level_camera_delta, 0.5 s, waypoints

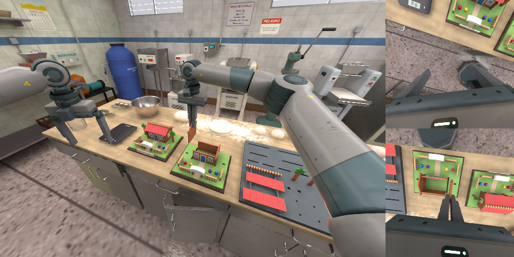R -1 364 555, 1 100 -1, -92 1 40, 6. L -408 342 396, 0 100 0, 100 0 9, 128. Base. Camera 594, 0 58 82, 100 0 0

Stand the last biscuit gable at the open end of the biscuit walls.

R506599495500498501494 L500500500500500500500 B500500500
